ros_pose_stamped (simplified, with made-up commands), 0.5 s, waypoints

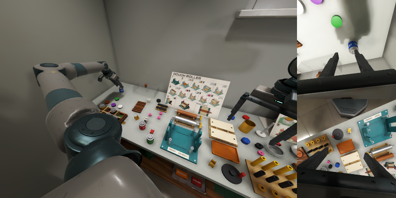R 575 33 266, 0 0 -100, 0 100 0, 128. L 357 915 108, 44 16 -89, -36 93 -1, 58. Base. Head 55 38. Camera 104 74 608, 45 64 -62, 82 -58 0
right_pose: {position: {x: 0.5753, y: 0.0326, z: 0.2660}, orientation: {x: 0.000, y: -1.000, z: 0.001, w: 0.001}}
right_gripper: {position: 0.1280}
left_pose: {position: {x: 0.3567, y: 0.9148, z: 0.1085}, orientation: {x: -0.181, y: 0.954, z: 0.039, w: 0.237}}
left_gripper: {position: 0.0575}
base: {forward: 0.0000, left: 0.0000, turn_left: 0.000}
head: {pan: 0.953, tilt: 0.668}

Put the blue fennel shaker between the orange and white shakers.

right_pose: {position: {x: 0.5754, y: 0.0328, z: 0.2659}, orientation: {x: 0.000, y: -1.000, z: 0.001, w: 0.001}}
left_pose: {position: {x: 0.3788, y: 0.9563, z: 0.1000}, orientation: {x: -0.248, y: 0.938, z: 0.063, w: 0.233}}
base: {forward: 0.0004, left: 0.0004, turn_left: 0.000}
